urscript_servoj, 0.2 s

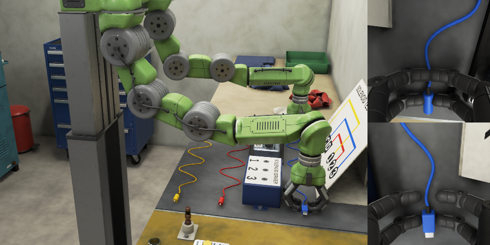R joints 6 22 37 40 43 -123 38, 611 -257 -3, 0 0 -100, 100 -3 0, 16, tips 19 -16 131, 18 17 131, -18 17 131, -18 -17 131. L joints 8 21 53 16 36 -110 31, 614 274 -5, 0 0 -100, -100 -7 0, 0, tips 18 5 128, 18 -4 128, -18 -12 128, -18 11 127. Torso joints 745. Base. Camera 484 -1344 682, -19 91 -37, 98 20 -1
servoj([0.1116, 0.3837, 0.6440, 0.7037, 0.7465, -2.1497, 0.6652]) # right
rq_move(222) # right
set_thumb([0.019, -0.016, 0.131]) # right
set_index([0.018, 0.017, 0.131]) # right
set_middle([-0.018, 0.017, 0.131]) # right
set_ring([-0.018, -0.017, 0.131]) # right
servoj([0.1448, 0.3654, 0.9323, 0.2820, 0.6263, -1.9221, 0.5439]) # left
rq_move(255) # left
set_thumb([0.018, 0.005, 0.128]) # left
set_index([0.018, -0.004, 0.128]) # left
set_middle([-0.018, -0.012, 0.128]) # left
set_ring([-0.018, 0.011, 0.127]) # left
set_torso([0.745])
set_base([0.000, 0.000, 0.0000])

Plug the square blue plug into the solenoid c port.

servoj([0.1113, 0.3841, 0.6368, 0.7026, 0.7421, -2.1432, 0.6611]) # right
rq_move(237) # right
set_thumb([0.019, -0.014, 0.131]) # right
set_index([0.018, 0.012, 0.131]) # right
set_middle([-0.018, 0.012, 0.131]) # right
set_ring([-0.018, -0.012, 0.131]) # right
servoj([0.1441, 0.3674, 0.9284, 0.2815, 0.6235, -1.9199, 0.5431]) # left
set_thumb([0.018, -0.014, 0.112]) # left
set_index([0.018, 0.027, 0.101]) # left
set_middle([-0.018, 0.019, 0.103]) # left
set_ring([-0.018, -0.019, 0.103]) # left
set_base([0.000, 0.000, 0.0001])
